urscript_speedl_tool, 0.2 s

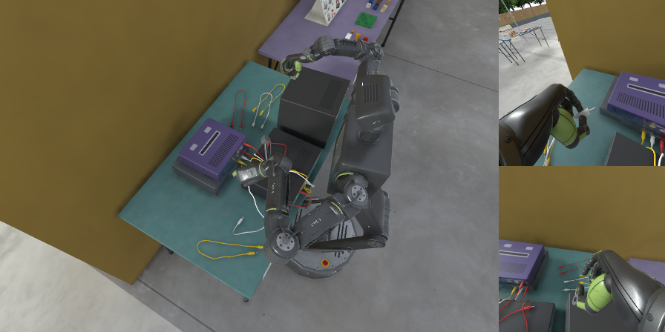R 171 977 1058, -30 91 -30, -69 1 73, 11, tips 17 29 106, 17 66 108, 6 44 74, -10 40 66, -21 39 59. L -28 1061 596, -15 90 41, 95 0 32, 0, tips 18 -35 106, 19 -56 108, 6 -45 63, -10 -43 56, -22 -42 51. Base. Camera 1391, 0 86 51, 100 0 0

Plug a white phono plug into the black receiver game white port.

speedl(in_tool([0.000, 0.002, 0.001, 0.00, 0.00, 0.00]), a=5) # right
rq_move(226) # right
set_thumb([0.000, 0.000, 0.000]) # right
set_index([0.000, 0.000, 0.000]) # right
set_middle([0.000, 0.000, 0.000]) # right
set_ring([0.000, 0.000, 0.000]) # right
set_little([0.000, 0.000, 0.000]) # right
speedl(in_tool([-0.061, 0.044, 0.133, -0.22, -0.11, -0.35]), a=5) # left
rq_move(255) # left
set_thumb([0.000, 0.000, 0.000]) # left
set_index([0.000, 0.000, 0.000]) # left
set_middle([0.000, 0.000, 0.000]) # left
set_ring([0.000, 0.000, 0.000]) # left
set_little([0.000, 0.000, 0.000]) # left
set_base([0.000, 0.000, 0.00])
